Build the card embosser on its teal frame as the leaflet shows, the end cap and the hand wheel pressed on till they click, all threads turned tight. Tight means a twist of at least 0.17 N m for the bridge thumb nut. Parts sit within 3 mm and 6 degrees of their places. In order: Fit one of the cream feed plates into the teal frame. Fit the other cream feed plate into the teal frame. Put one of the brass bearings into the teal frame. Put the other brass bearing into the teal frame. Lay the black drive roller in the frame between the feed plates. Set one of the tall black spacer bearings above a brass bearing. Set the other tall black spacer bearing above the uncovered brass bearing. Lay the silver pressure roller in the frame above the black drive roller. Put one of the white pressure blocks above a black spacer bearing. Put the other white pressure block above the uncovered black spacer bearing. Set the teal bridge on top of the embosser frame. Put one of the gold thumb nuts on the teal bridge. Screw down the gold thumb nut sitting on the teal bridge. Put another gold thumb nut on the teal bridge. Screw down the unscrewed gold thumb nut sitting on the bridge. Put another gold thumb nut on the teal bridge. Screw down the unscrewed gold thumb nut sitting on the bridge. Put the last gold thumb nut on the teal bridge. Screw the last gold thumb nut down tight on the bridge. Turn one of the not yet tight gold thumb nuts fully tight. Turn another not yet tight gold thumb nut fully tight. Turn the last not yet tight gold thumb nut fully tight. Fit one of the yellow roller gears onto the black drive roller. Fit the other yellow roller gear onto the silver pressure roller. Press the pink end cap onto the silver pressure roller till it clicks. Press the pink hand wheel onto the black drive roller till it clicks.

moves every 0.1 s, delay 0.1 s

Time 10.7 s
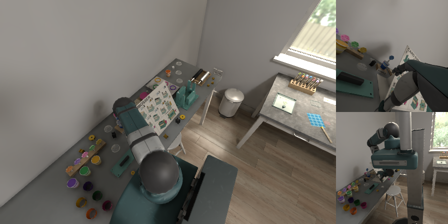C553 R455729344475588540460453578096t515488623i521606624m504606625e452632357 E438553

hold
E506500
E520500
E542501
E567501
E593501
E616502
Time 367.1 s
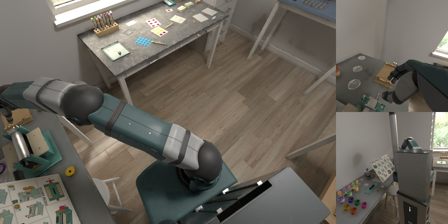C558 R331644337461587471437497577032t515523625i524570625m507571626e452573305 E472558

R549487500507495495500
R553486499507494494500
R554486499507494494500
R554486498506494494500
R554486497506494494500
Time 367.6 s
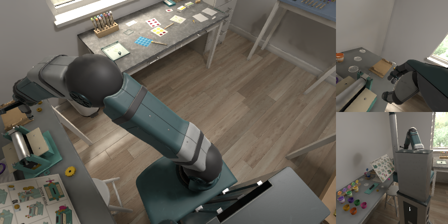C558 R359637337471593479429494570033t515522625i524570625m507571626e469550302 E472558

R554486495506494494500
R554487495506494494500
R554486494506494493500
R553486493506493493500
R553486492506493493500
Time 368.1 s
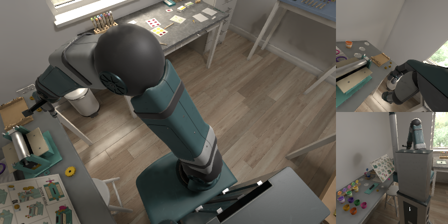C558 R387630334482598488421493561033t515522625i524570625m507571626e491535295 E472558

R553486491506493494500
R553486490506493494500
R553486489505493493500
R551486488505493493500
R548487489505494494500
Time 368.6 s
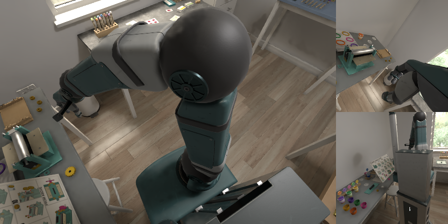C558 R413624329492600496415495552033t515522625i524570625m507570626e509528287 E472558

R537490491504495495500
R524494494502497496500
R510497498
R503499500
hold
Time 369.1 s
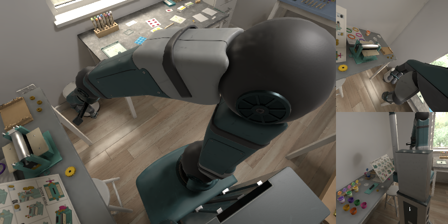C558 R427620326498600501411498546033t515522625i524570625m507571626e525527280 E472558

R500500500
hold
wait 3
R499500500
hold
hold
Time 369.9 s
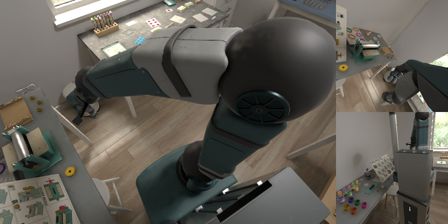C558 R427620326498600500411498546033t515522625i524570625m507571626e525527280 E472558

hold
B500500502
B501500508
B502500517
B502500526
B503500535
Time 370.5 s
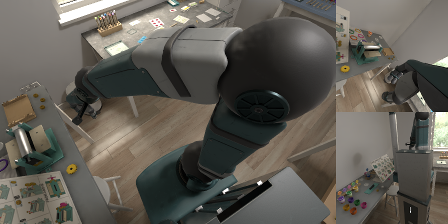C558 R427620326498600500411498546033t515522625i524570625m507571626e525527280 E472558

R500499499500499500500 B504500543
B505500550
B505500557
R500500499 B505500563
B506500570
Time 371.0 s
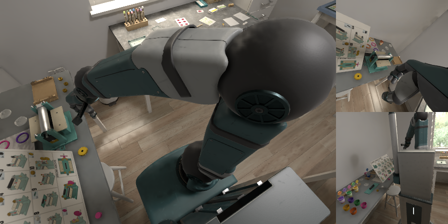C558 R427620326498600501411498546033t515522625i524570625m507571626e525527280 E472558

B507501575
B507501578
B507501580
B508501583
B508501584
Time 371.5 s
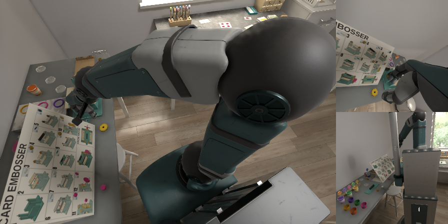C558 R427620325498600501411498546033t515522625i524570625m507571626e525527280 E472558

B508501585
B507501583
B507501581
B507501579
B507501575
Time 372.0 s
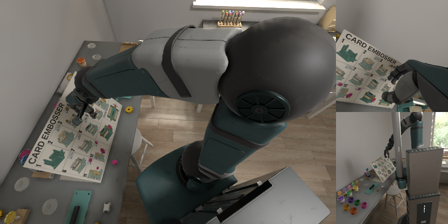C558 R427620326498600501411498546033t515522625i524570625m507571626e525527280 E472558

B507501571
B506500565
B505500559
B504500552
B504500546
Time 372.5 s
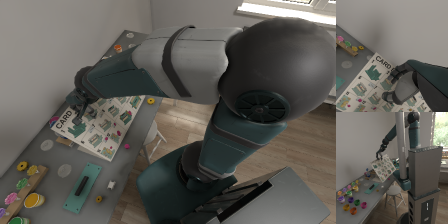C558 R427620326498600501411498546033t515522625i524570625m507571626e525527280 E472558

B503500538
R500500501500500500500 B503500529
B502500520
B501500511
R501500501 B497500504
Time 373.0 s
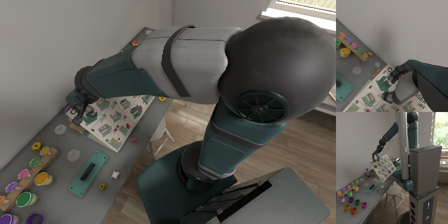C558 R427620326498600501411498546033t515522625i524570625m507571626e525527280 E472558

B488500501
B474500502
B461500504
B450500506
B442500506
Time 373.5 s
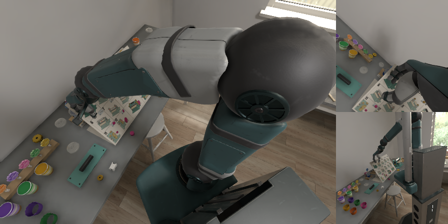C558 R427620326499600501411498546033t515522625i524570625m507571626e524527282 E472558

B438500507
B439500507
R500500500 B444500506
B451500505
B462500504
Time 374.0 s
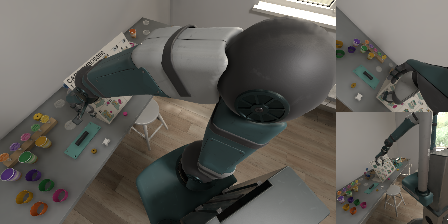C558 R427620326498600501411498546033t515522625i524570625m507571626e523527283 E472558

B475500503
hold
hold
hold
hold
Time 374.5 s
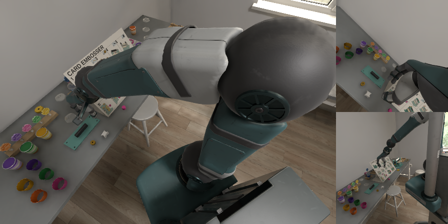C558 R427620326499600501411498546033t515522625i524570625m507571626e525527279 E472558

hold
hold
hold
R496511504 B500500500
R491524508500501500500
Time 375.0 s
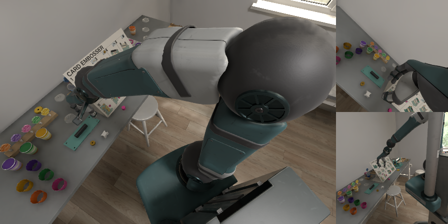C558 R427620326498600501411498546033t515522625i524570625m507571626e525527280 E472558

R486538514500502500500
R483546517500502500500
R483548518500502500500
R484545517
R489535513
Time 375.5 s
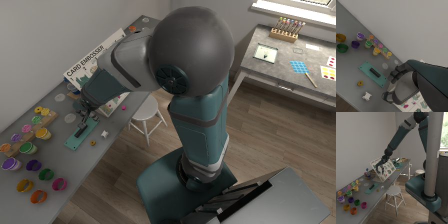C558 R418644334499600500413499548033t515522625i524570625m507571626e502531293 E472558

R493522509501501501500
R497510505
hold
R501500500500500500500
hold
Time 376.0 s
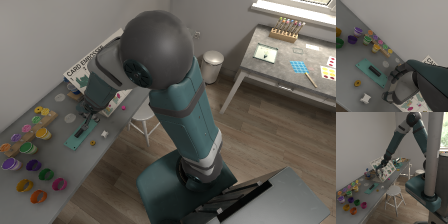C558 R416650337498600501413498549033t515522625i524570625m507571626e496533296 E472558

R500500500
hold
hold
hold
R501510499501499499500
R501523498502497499500
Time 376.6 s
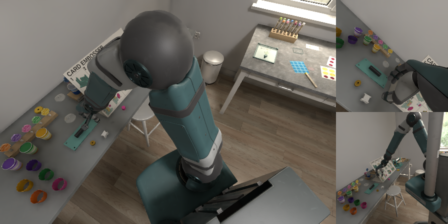C558 R416650337498600501413498549033t515522625i524570625m507571626e496533296 E472558

R501537496503495499500
R501545495503494498500
R501546495503494498500
R501543496503495499500
R501532497503496500500
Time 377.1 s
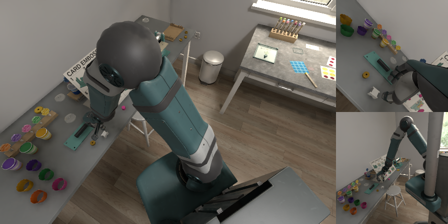C558 R417669335501600505409499541033t515522625i524570625m507571626e483540303 E472558

R501520498502497500500
R501509498
R500503499
hold
hold
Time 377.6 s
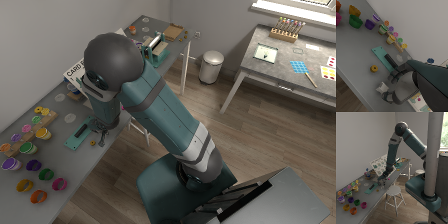C558 R417679334501600508407498537033t515522625i524570625m507571626e476546306 E472558

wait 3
R500507500
R500515500
R500517500
R501514500
R501508500
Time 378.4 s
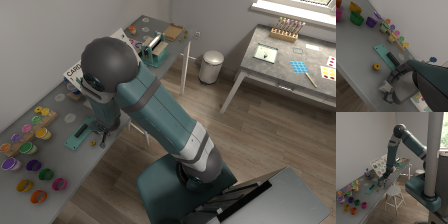C558 R417684334502600508407498537033t515522625i524570625m507571626e473549307 E472558

hold
hold
hold
Rt500506500i500495500m499495500
hold
Rt500503499i500499500m500498499
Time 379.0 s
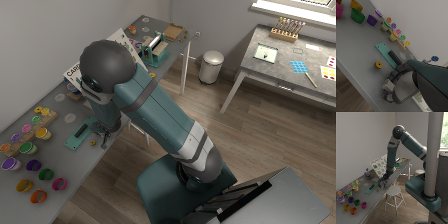C558 R417686334501600508407498537028t515525625i524568625m506568626e471551308 E472558

Rt501508498i500497499m500496498
Rt500501500i500499500m500499500
hold
Ri500501500
Ri500500501
Ri500499500
R500500500499502500500i500499500
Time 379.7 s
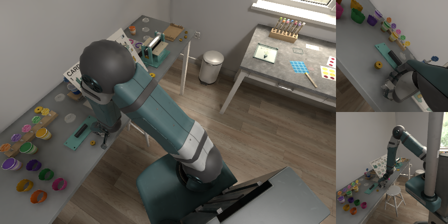C558 R417686334501600508407498537022t515528624i524566625m506565625e471551308 E472558

R500500501497505501500
R501500501495508502500
R501500502493512504500
R501500502490516506500
R502500502488520508500
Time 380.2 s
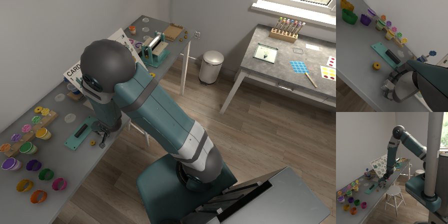C558 R417686334498600501412498548022t515528624i524565625m506565625e472551309 E472558

R503500502487522510500
R503500503487523512500
R503501502488522514500
R504502501488521515500
R504502501489520516500
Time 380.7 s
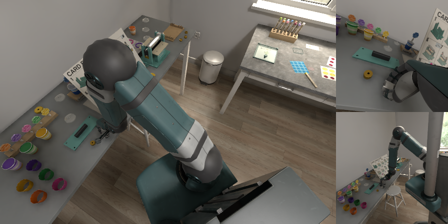C558 R417686334472594482440498580022t515528624i524565625m506565625e471553312 E472558

R504501501490518517500
R504501501492514514500
R502501501496508509500
R501501500498504506500
R501501500498503505500
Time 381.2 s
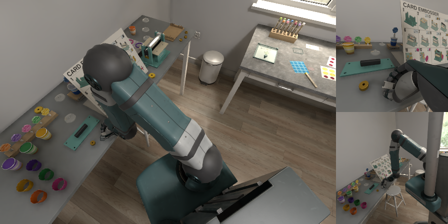C558 R418686335447582480463498593021t515528624i524565625m506565625e468558315 E472558

R501501500498503504500
R501501500498503504500
hold
R500500500500500499500
R499500500502496495500
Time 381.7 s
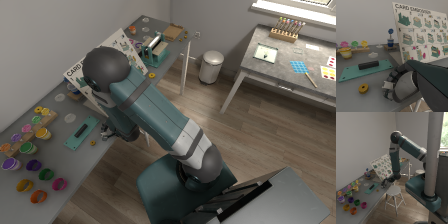C558 R418686335441578480467499594021t515528624i524565625m506565625e467559316 E472558

R498500500504493491500m500501500
R498500500504493491500
hold
hold
R500500500
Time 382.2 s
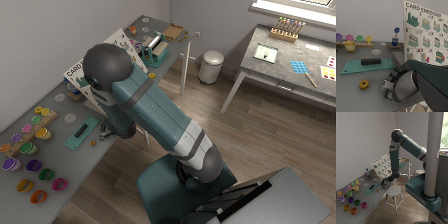C558 R418686335451585480459498591021t515528624i524565625m506565625e469556314 E472558

hold
Rt500505500i500495500m500496501
hold
Rt500505500i500495500m500495500
Rt500504499i499498499m500498499
Rt501511497i499496498m499496498
Rt502516494i499493497m499494496
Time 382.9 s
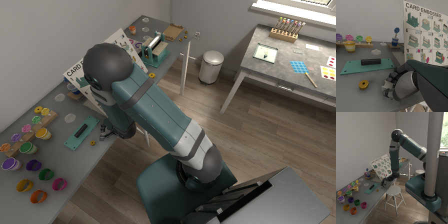C558 R418686335451585480459498591017t515530625i524562626m507563626e469556314 E472558

Rt502517495m499493497
Rt501514496
Rt501511497i499493499m500495499
hold
hold
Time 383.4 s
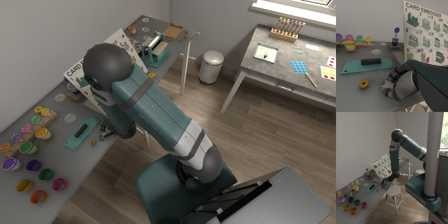C558 R418686335451585480459498591016t515531624i524562625m506563625e469556314 E472558

R500486500t501514496i498492498m500493498
R500469500t501516495i498492497m500493497
R500455500t501512497i499494498m500494498
R501448502
R505447510500503499500m499495498
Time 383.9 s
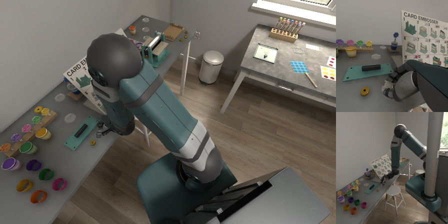C558 R418675335451585480459498591016t515531624i524562626m507563625e477547309 E472558

R510451520500505500500
R517463531500509500500
R523476540500511500500
R528487545500513500500
R533493547500514500500t502514495i499493497m500494497
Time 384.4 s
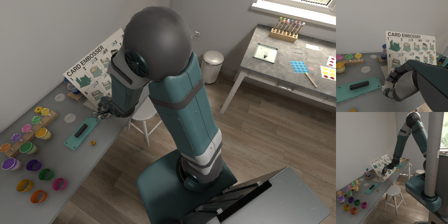C558 R424653347449585485470499595016t515531625i524562626m506563625e497534301 E472558

R536496545500514500500t502516495i499492497m500493497
R539496544500514500500t502517495
R541497542500514500500
R543497541500514500500
R545496539501514500500
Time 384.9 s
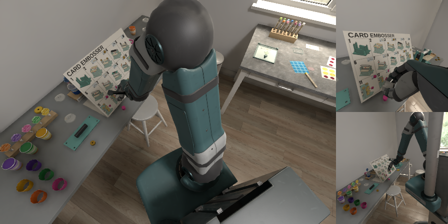C558 R443650370447585498495499600015t515531624i524562625m507563625e504533305 E472558

R547496537501513500500
R549496534500514499500
R551497532500514500500
R553497529501514500500
R554496526501514500500
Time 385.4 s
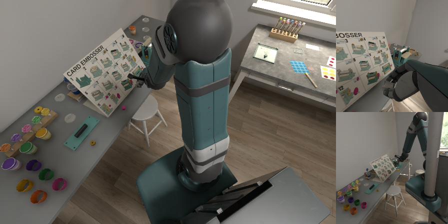C558 R466647388448584511519500598015t515531624i524562625m507563625e511532308 E472558

R555496523500513499500
R556496521500514499500
R557497519500514500500
R558497516500514500500
R558497513500514500500
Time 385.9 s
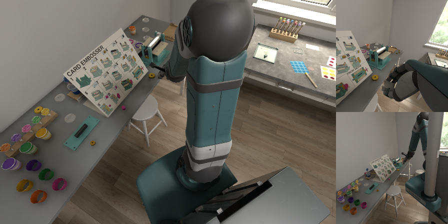C558 R494645400452584523543500590015t515531624i524562625m507563625e519532309 E472558

R558496510501513500500
R560496507501513499500
R560497504500513499500
R560497501500514500500
R559496499500514500500
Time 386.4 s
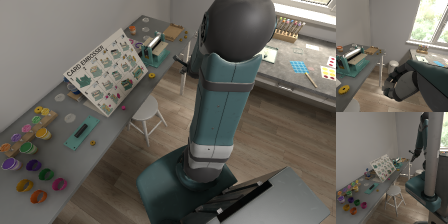C558 R526643405459584535565499576015t515531624i524562625m507563625e527531308 E472558

R560496496500513500500
R559497493500513499500
R557497491500513499500
R553497489500512500500
R542498490500510500500
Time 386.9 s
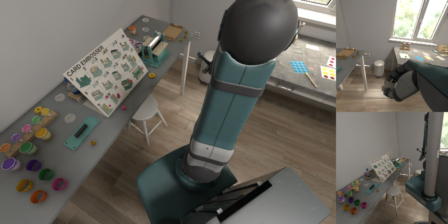C558 R552641403468584543579500561015t515531624i524562625m507563625e531531306 E472558

R529499492500506499500
R515500496500503499500t502514496i498493498m499494498
R506500498t502512496i498494498m500495498
hold
Rm500495498
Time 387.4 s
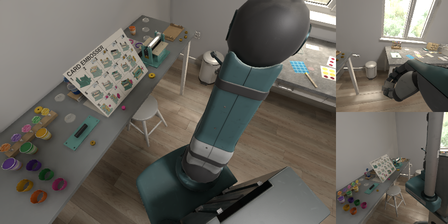C558 R565640400472584546585499552016t515531624i524562625m506563625e534531305 E472558

Rt501512497 B501500501
B508500508
B520500522
B535501537
R498501503 B547502550
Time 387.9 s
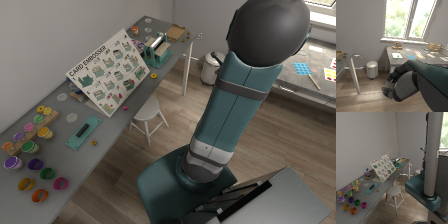C558 R565640400472584546585499552016t515531624i523562625m507563625e533531306 E472558

B556503559
B560503563
R499500500 B561503563
B557503559
B549503551
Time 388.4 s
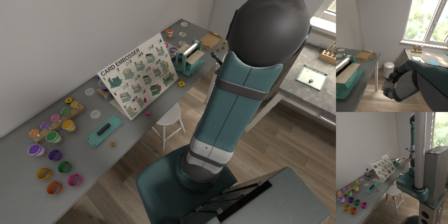C558 R565640400472584546585499552016t515531624i523562625m507563625e532531307 E472558

B538502539
R501499498 B524501523
B509500508
R502499498
hold
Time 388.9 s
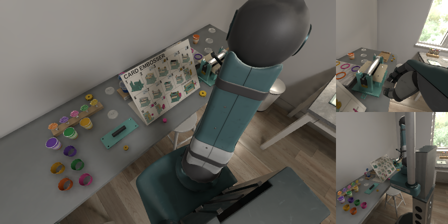C558 R566640400473584546585499552016t515531624i523562625m507563625e534531304 E472558

hold
hold
hold
hold
hold
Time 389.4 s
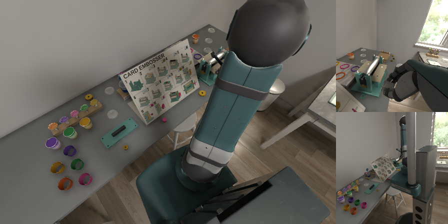C558 R565640400472584546585499552016t515531624i523562625m507563625e534531305 E472558

hold
hold
hold
hold
R499488505500499500500
R498478512
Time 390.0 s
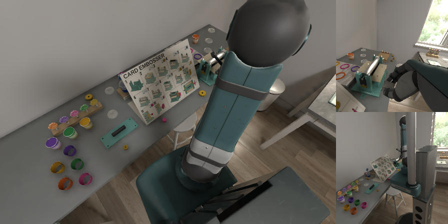C558 R565640400472584546585499552016t515531624i523562625m507563625e534531305 E472558

R496483527500497500500
R493497540500495500500
R491506548500494500500t500513496i500494498
R489508548500495500500t500514496m499494498
R487507545501495500500t501516495i499493498m499493497
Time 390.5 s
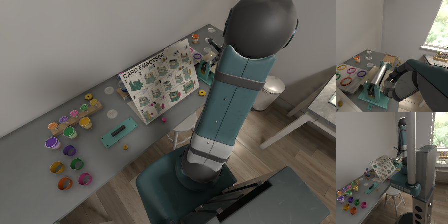C558 R562636418469585543581499558016t515531624i524562625m507563625e535534311 E472558

R486510543501495500500t501517495i499492498
R489520532501496500500
R493530519
R497529508501499500500
R499522502t501511497i499495499m500494498
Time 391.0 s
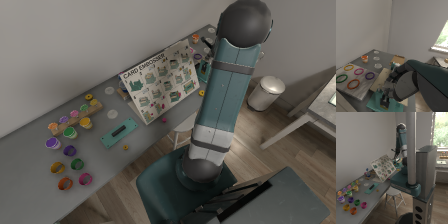C558 R557646434466584542577499564015t514532624i524562625m506563625e537543328 E472558

R500511500
R500504499i499494498
Rt502512497
hold
hold
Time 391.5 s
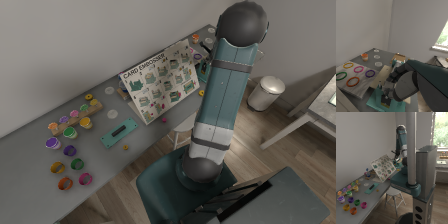C558 R557650435467584542577499564016t514531625i524562625m506563625e538546332 E472558

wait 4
R501500500
hold
hold
hold
R501501500500501501500
R501503499501502502500
R501505499
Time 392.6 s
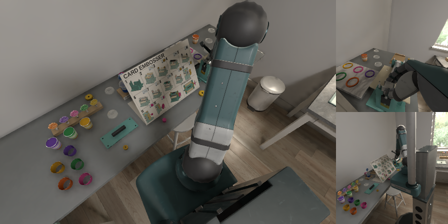C558 R557650435466584543578499563016t515531625i524562625m506563625e538546332 E472558

R501506500
hold
R500502500
Rt501514496
Rt501516495i498493498m500494498
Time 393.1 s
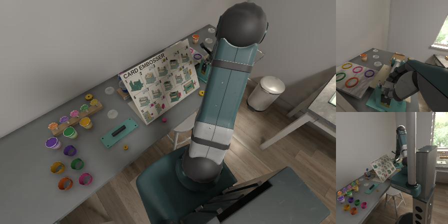C558 R557652435466583544578499562016t515531625i524562625m507562625e538546333 E472558

Rt501517494i498492497m500493497
hold
Rm499493497
Ri499492498
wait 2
Rt500508498i499496499m500497499
Rt500499500i500500499m501500500
